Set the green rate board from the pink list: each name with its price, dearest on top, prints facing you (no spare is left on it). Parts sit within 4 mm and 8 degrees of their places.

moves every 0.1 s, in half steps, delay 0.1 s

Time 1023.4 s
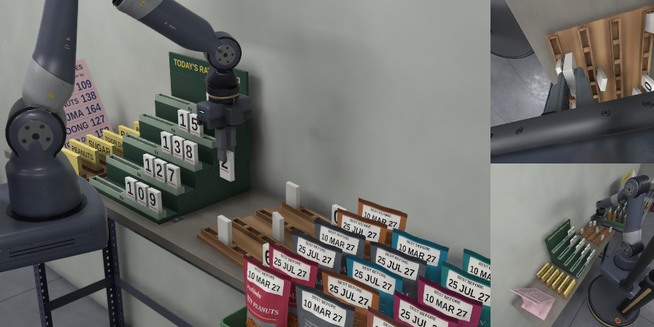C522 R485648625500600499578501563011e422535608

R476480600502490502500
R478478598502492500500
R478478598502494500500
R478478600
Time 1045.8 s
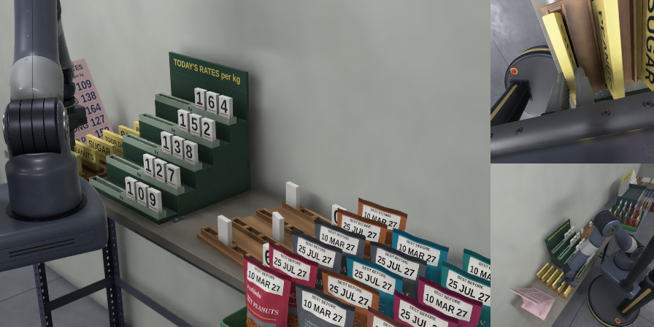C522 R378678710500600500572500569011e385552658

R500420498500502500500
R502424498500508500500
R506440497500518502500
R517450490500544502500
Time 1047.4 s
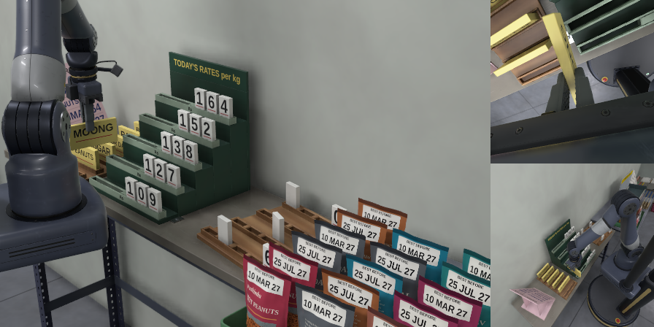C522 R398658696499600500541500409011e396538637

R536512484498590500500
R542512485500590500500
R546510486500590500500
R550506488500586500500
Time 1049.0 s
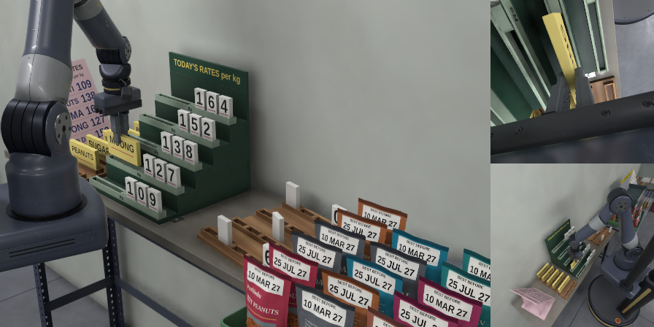C522 R417664691500600500426499433011e404540640

R498508502
R498508500
R500510498
R500510496
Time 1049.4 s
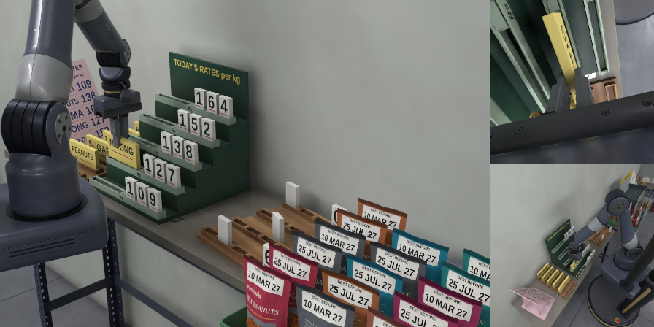C522 R417666692500600499426499433011e404541642

R500510498
R500508498
R500508498
R500508498
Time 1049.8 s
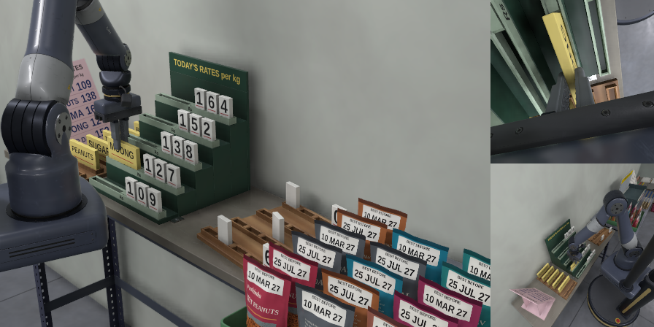C522 R417668692500600499426499433011e405542643

R500508498
R500506498
hold
R500500498
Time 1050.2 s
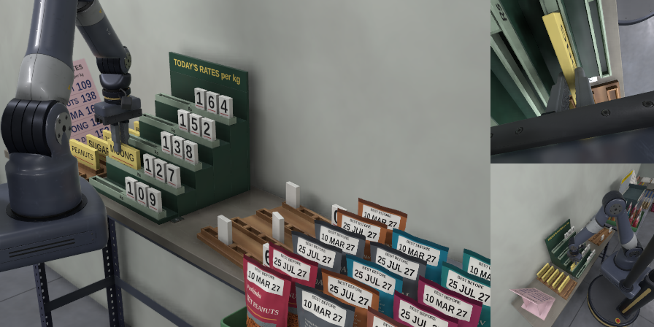C522 R417670692500600498426499433011e405543644

hold
R500500498500500500516
hold
hold
hold
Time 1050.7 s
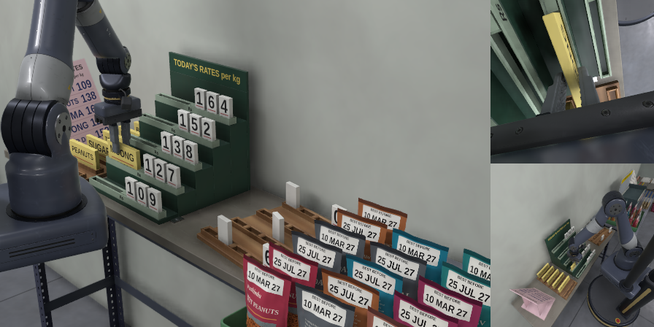C522 R417670692500600498426499433027e405543645

R500496498
R498484500
R496472503
R479466522
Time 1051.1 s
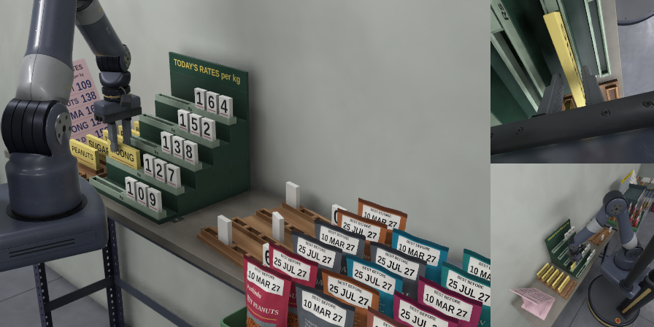C522 R417667692500600498426499433027e404541643

R458470543
R440482561
R431498570502498500500
R427516572
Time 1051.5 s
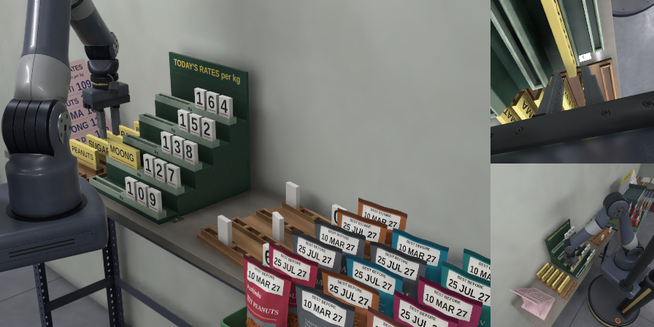C522 R407663703500600498426499433027e400542645

R427530568
R428536564502498502500
R432534560
R448524544504498500500
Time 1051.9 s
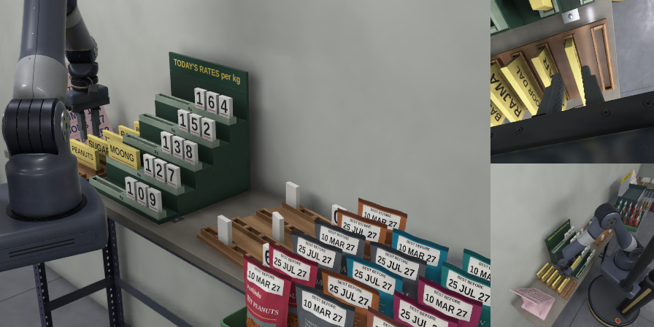C522 R391670717500600499427499431027e393550656

R466516530
R484506514
hold
hold
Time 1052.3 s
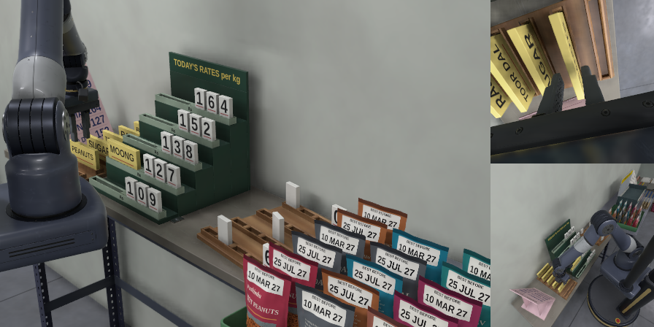C522 R385673723500600500428501431027e389555662

hold
R502512498500502502500
R502524498
R502530498
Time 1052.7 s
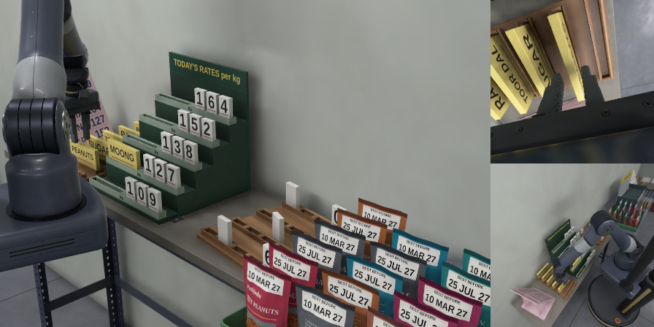C522 R385675723499600500427500432027e389556663

R500528498
R500522498
R500514498
hold
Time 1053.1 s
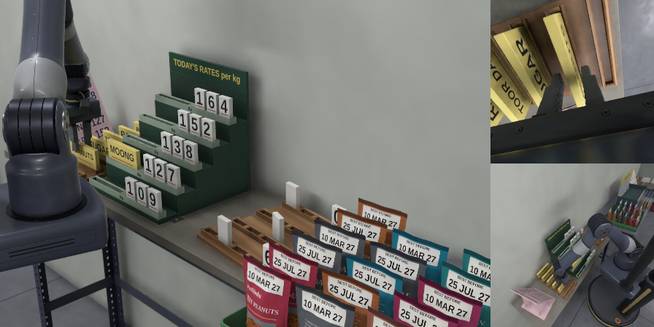C522 R385680723499600500427500432027e389559666

hold
R500498498500500500473
hold
hold
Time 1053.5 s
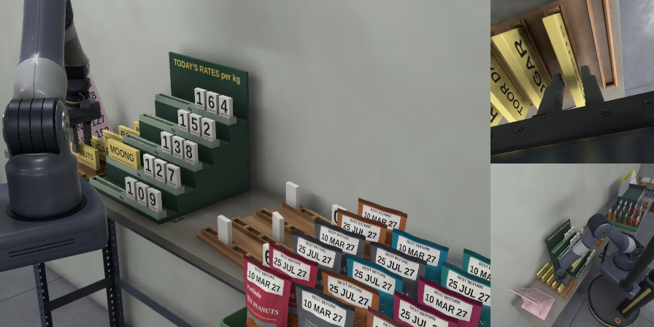C522 R385681723499600500427500432017e389559666

hold
hold
hold
R500496500
R500482500
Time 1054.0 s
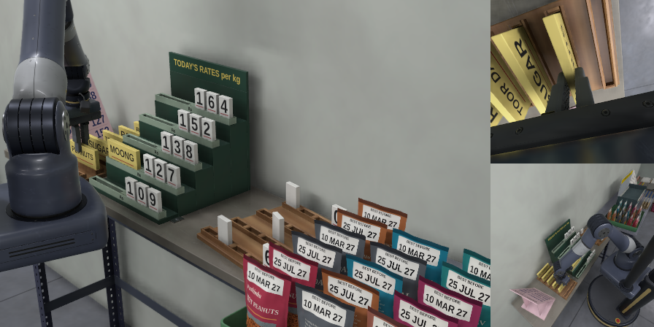C522 R385680723499600500427500432011e389559666

R500462498
R502434498
R502412496
R509404495
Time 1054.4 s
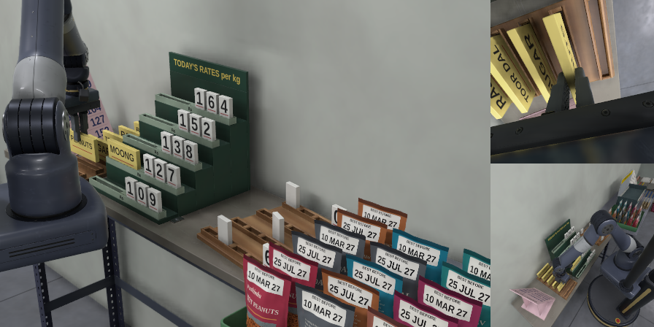C522 R385668723499600500427500432011e390553660

R520408488
R543424477
R565440466
R582462458498502500500
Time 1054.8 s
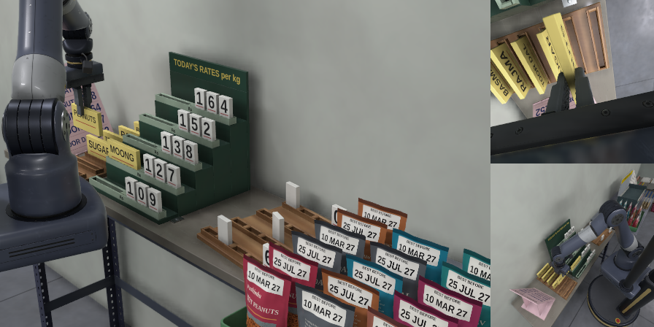C522 R391652720499600501427500432011e392546651

R590482453
R593500449
R591510449
R591512451
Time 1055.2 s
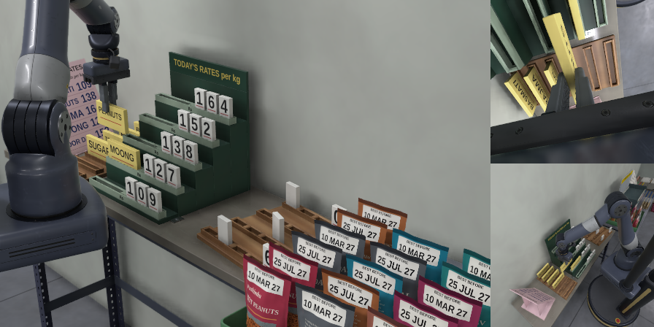C522 R413650709499600500426499432011e401541642

R584508454
R563506463
R542506473
R520502486
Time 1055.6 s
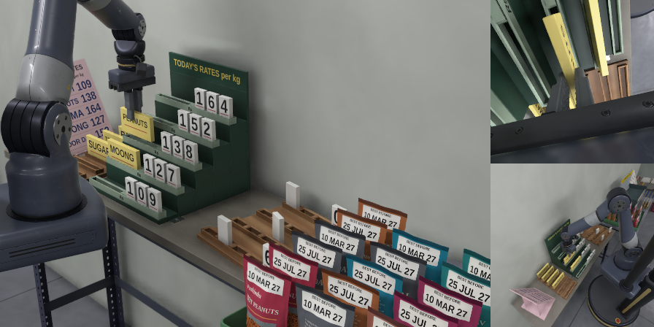C522 R426652702499600500426499432011e406540639

hold
R500498498
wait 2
R500504500
R498508502500502500500
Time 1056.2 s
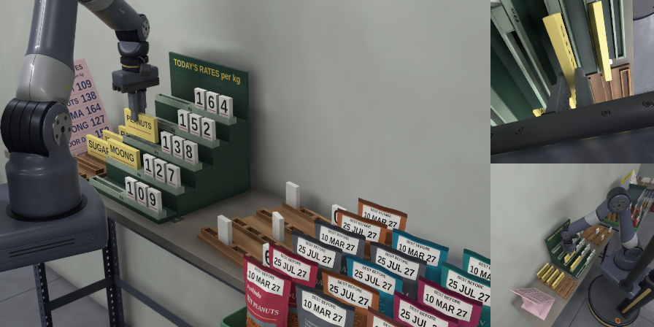C522 R428652701499600500426499432011e407540639

R498508502
R498508500502500500500
R500508498
R500510498
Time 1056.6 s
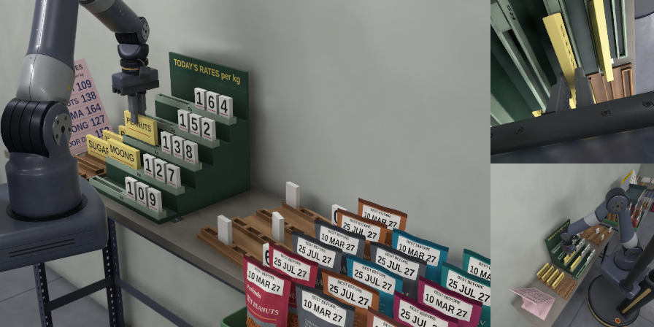C522 R428654701499600500426499433011e407541640

R500510498
R500510498
R500508498
R500508498
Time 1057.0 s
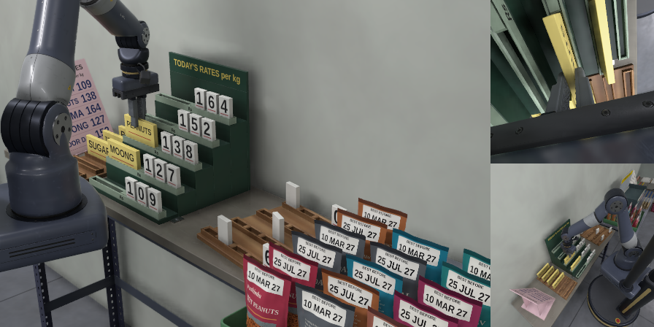C522 R428657701499600500426499433011e408542642

R500508498
R500508498
hold
hold
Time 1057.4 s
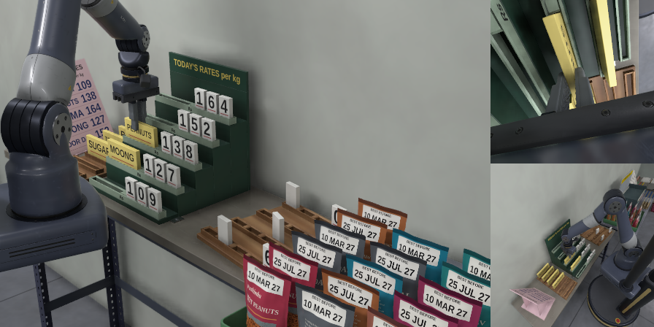C522 R428659702499600500426499433011e408542643

R500502498500500500516
hold
hold
hold
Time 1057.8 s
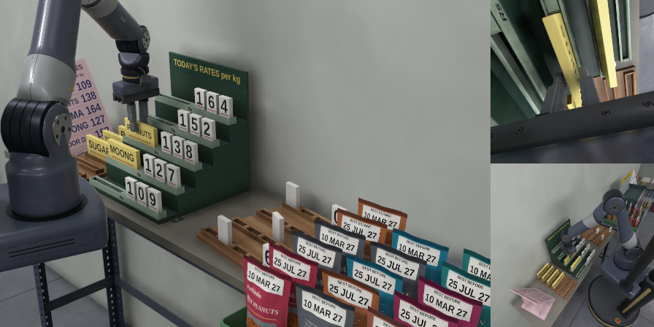C522 R428659702499600500426499433027e408542643

R500496496
R500482498
R496468501
R484462518
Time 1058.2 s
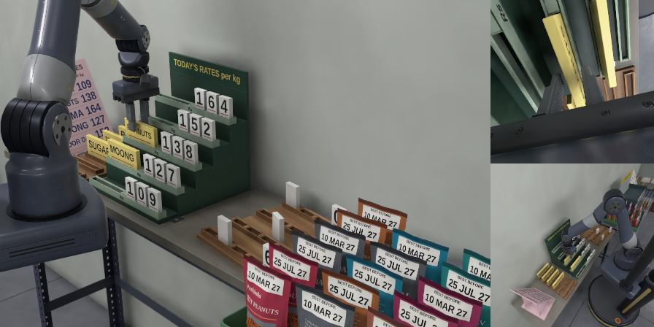C522 R428657702499600500426499433027e408541641

R471464539
R456478561
R449496574
R448518580
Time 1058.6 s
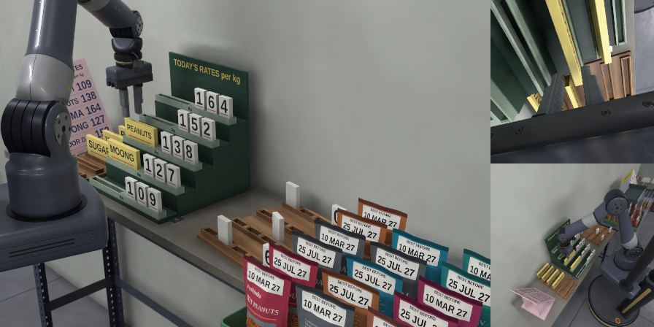C522 R422651710499600500426499433027e405542644

R454538577
R463556572
R468566567502498500500
R470566565
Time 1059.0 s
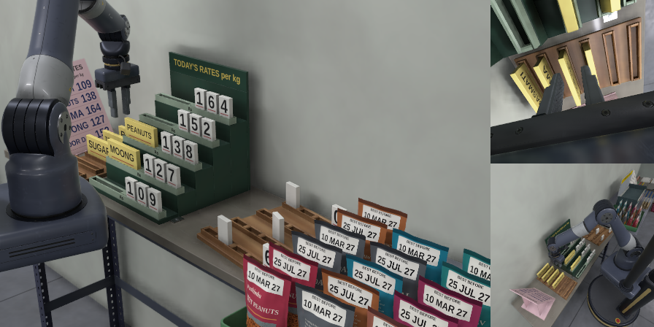C522 R412658727499600499426499433027e402552658

R472560561502498500500
R476544547
R484526532
R492510515
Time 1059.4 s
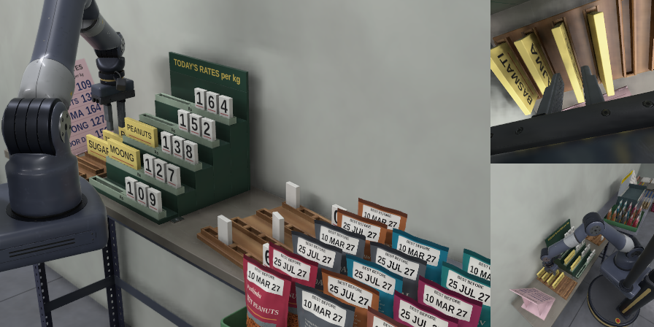C522 R406671740499600500427499432027e400564670

hold
hold
hold
R498510498
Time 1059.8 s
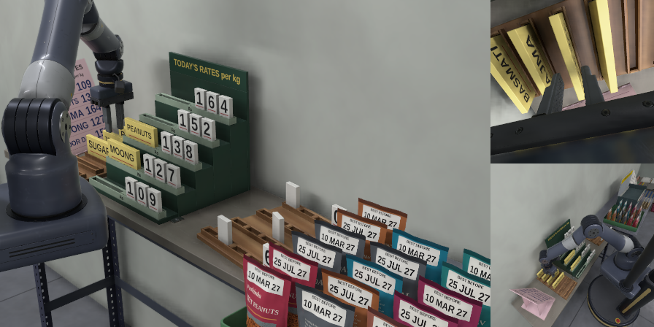C522 R405673742499600500427500432027e399566672

R498522500500500498500
R498528498
R500526498
R500520498
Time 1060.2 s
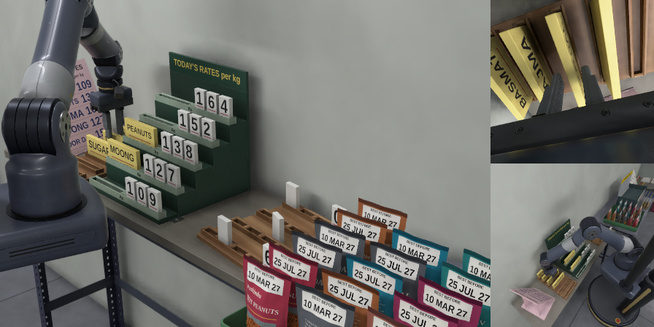C522 R404678742500600500427500432027e399568673

R500512498
hold
R500500498
R500498498500500500473
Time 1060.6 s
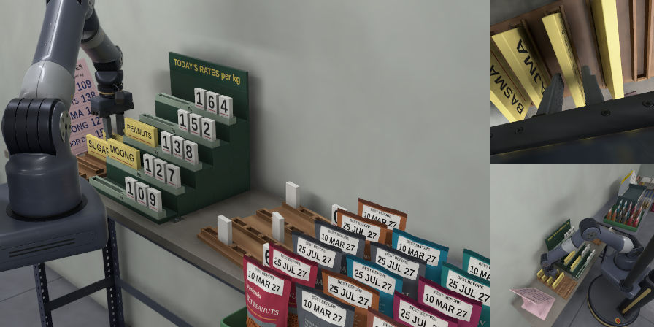C522 R404680742500600500427500432027e399570675

hold
hold
hold
hold
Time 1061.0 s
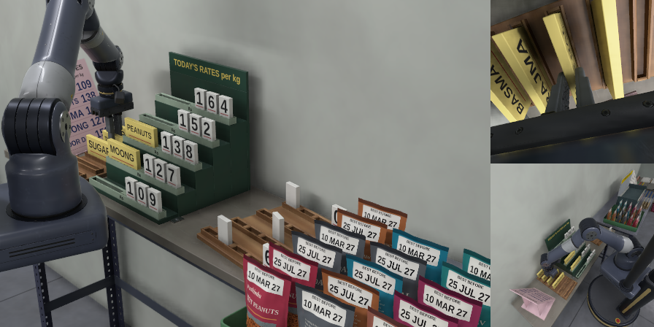C522 R404680742500600500427500432011e399570675

hold
R500496500
R500480498
R500458498
R500426498
R500402498
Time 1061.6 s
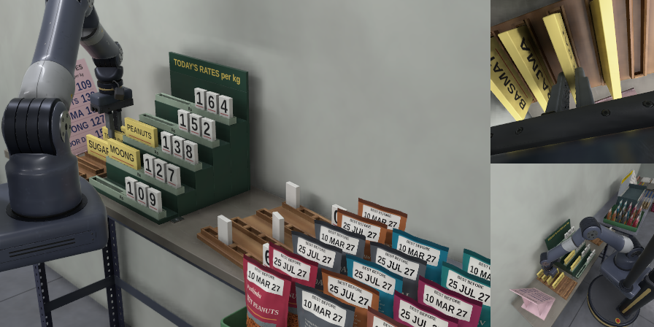C522 R404676742500600500427500432011e399568673

R501390490
R504390480
R513398461
R521408442
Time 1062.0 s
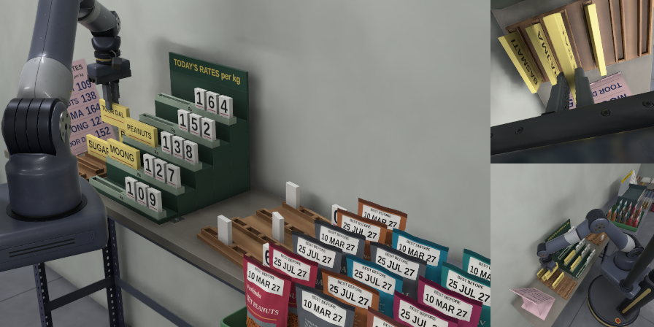C522 R405654740500600500427501432011e399557664

R539428428
R558452424498502502500
R577478429
R590496439
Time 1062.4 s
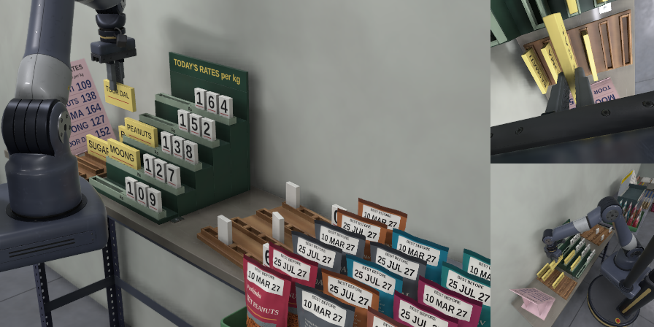C522 R415638724499600500426499432011e403544647

R595508445
R589510448
R568510458
R544508469
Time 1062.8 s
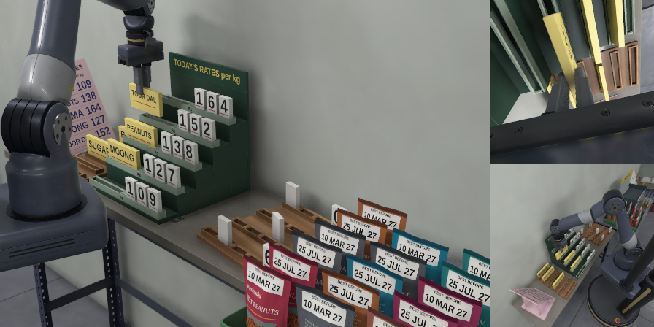C522 R434640713499600500426499432011e410542642

R520504482
R505500493500500498500
hold
hold
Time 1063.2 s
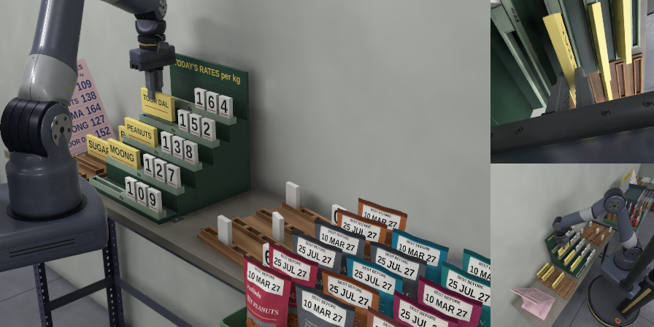C522 R438641710499600500426499432011e411542641

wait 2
R500500498
R500504500
R498508500
R498510500
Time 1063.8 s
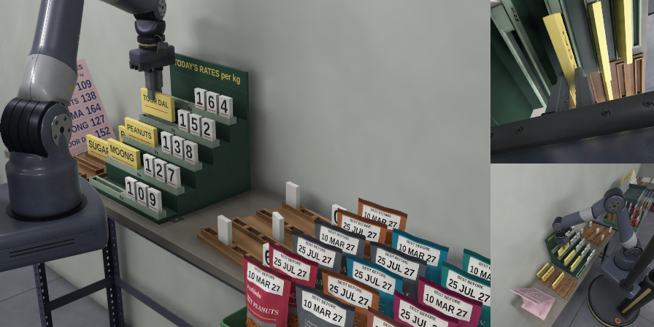C522 R438642711500600500426500432011e411542642

R498510500
R500510498
R500508498
R500508498
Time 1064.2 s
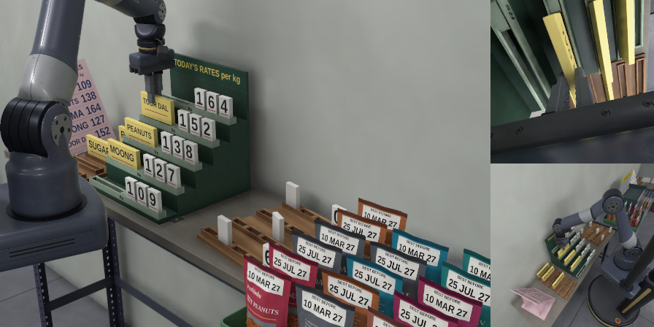C522 R438644711500600500426499432011e411543643

R498508498
R498510498
R500510498
R500508498
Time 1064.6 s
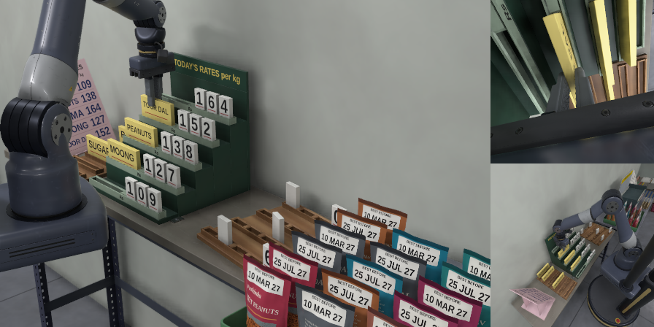C522 R438646711500600500426500432011e411543644

R500506498
hold
hold
R500498498
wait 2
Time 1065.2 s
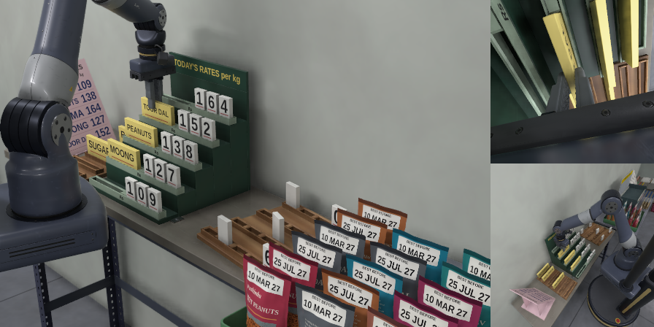C522 R438647711500600500426499432011e412544644

hold
R500498498500500500516
hold
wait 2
R498494498
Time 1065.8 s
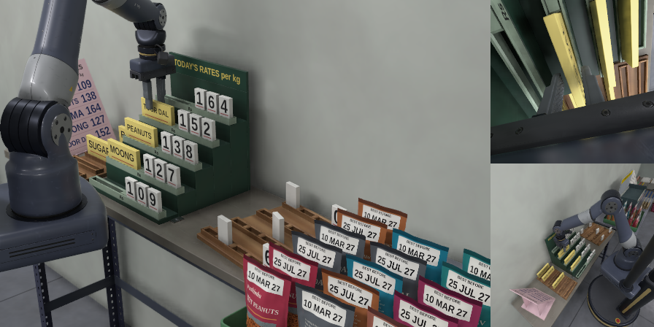C522 R438647711500600499426499432027e412544644

R498482498
R494470503
R480464518
R463468536
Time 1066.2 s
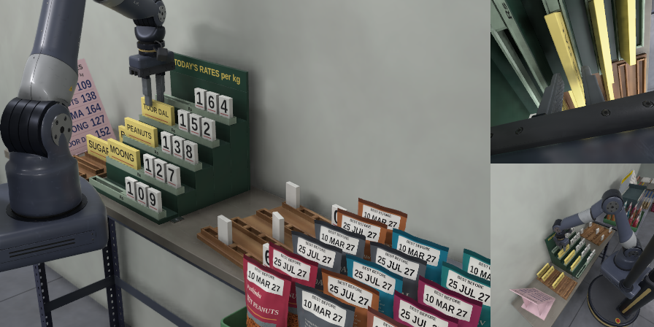C522 R438644711500600499426499432027e411543643

R449484554
R446506566
R449530568502500502500
R459550568
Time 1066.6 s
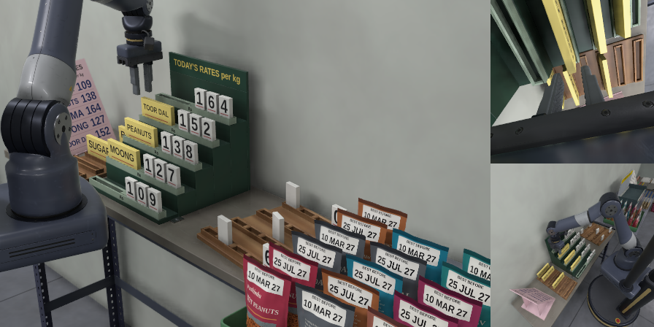C522 R428641723500600499426500432027e407546649

R468564565
R474568561
R474568563
R476566564
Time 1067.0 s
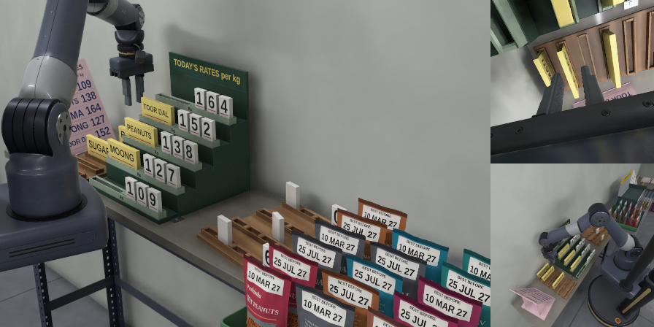C522 R419656739499600500426499432027e406560667

R475566557500498500500
R479560544
R487548525
R495532507
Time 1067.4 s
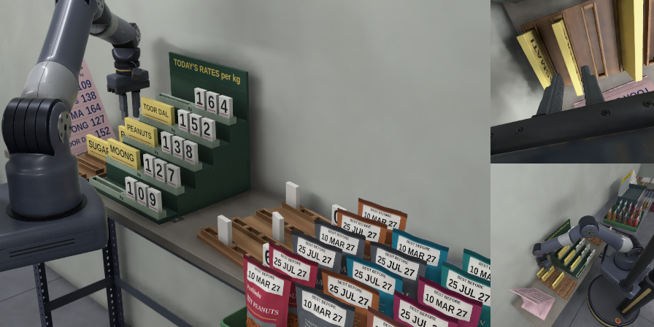C522 R414670750499600499427499432027e404573676

R500514500
R500502498
hold
hold
hold
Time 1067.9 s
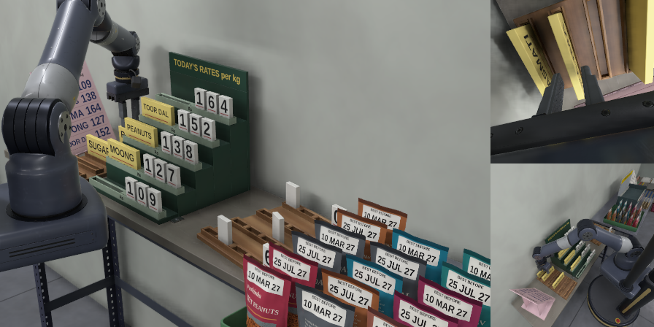C522 R414673751499600499427499432027e404574677

hold
hold
R499498496
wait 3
R502510500502500498500
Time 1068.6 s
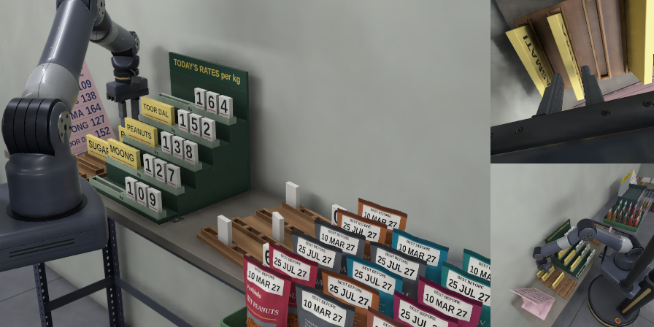C522 R414673751499600499427499432027e404574677

R502524502
R500530500
R500526500
R500520498
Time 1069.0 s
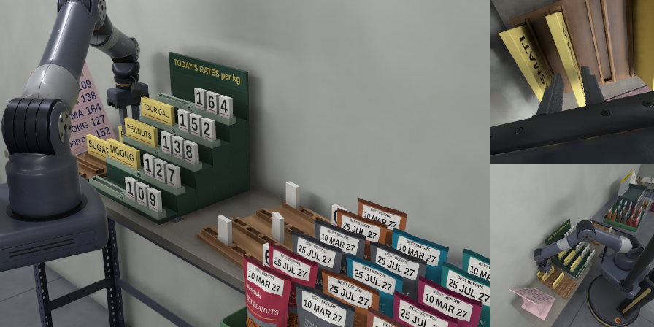C522 R414678751500600500427500432027e404577679

R500514498
R500506498
hold
hold
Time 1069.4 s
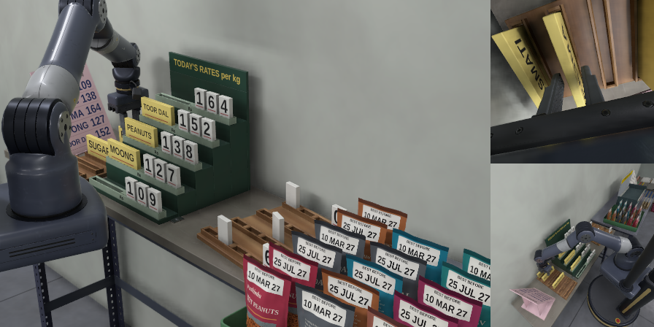C522 R414681751500600500427500432027e404578679

R500498498500500500473
hold
hold
hold
hold
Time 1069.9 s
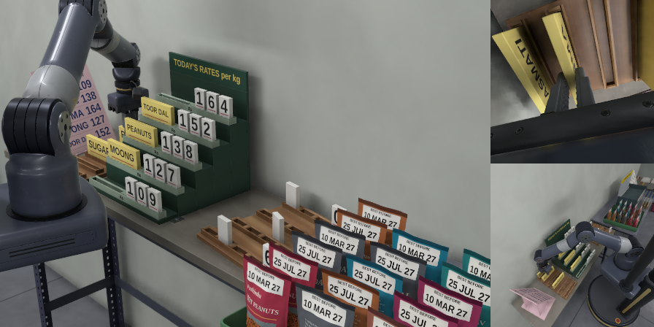C522 R414681751500600500427500432012e404578679

hold
R500488498
R498470498
R498442498
R499414496
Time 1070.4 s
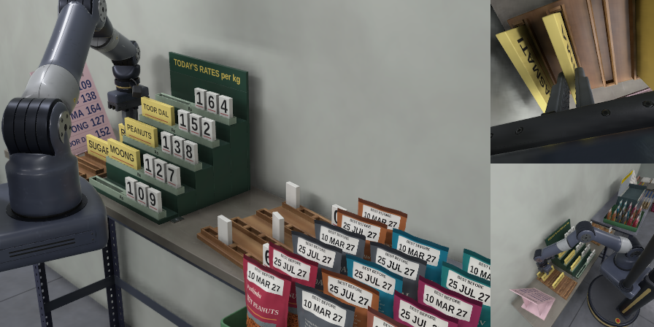C522 R414677751500600500427500432011e404575677

R500394496
R501390492
R504388486
R505388476
